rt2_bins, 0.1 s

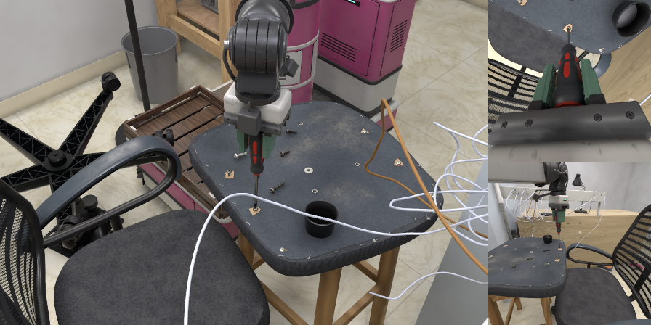R 572 559 829, 0 0 -100, -46 89 0, 30. Camera 1015 1031 1399, -48 -55 -69, -75 67 -1

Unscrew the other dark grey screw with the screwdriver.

0 128 128 130 128 128 93 255
